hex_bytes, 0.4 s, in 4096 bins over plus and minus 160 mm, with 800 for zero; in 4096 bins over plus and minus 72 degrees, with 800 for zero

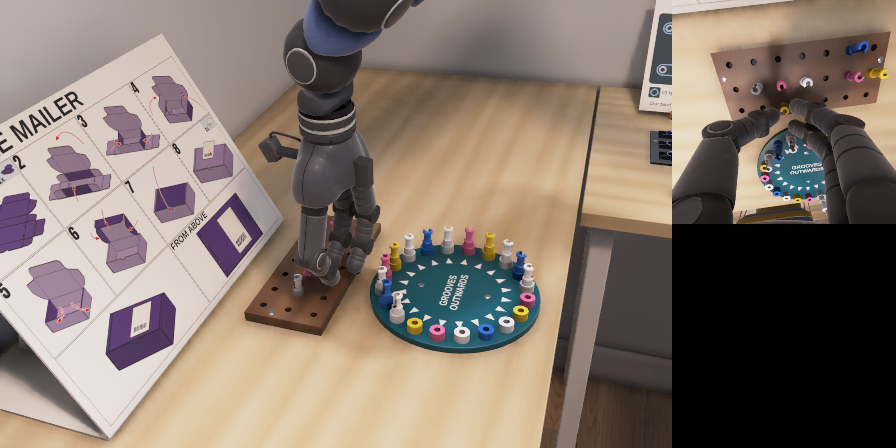R -23 492 699, 0 100 7, 50 -6 86, 11, tips 0 -17 177, 15 16 178, -15 16 178. Base. Camera 538, -3 53 85, 100 5 0

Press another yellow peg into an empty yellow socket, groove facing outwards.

7FC7F5867800800800FFF80084D8008007A88028007AC804800800800
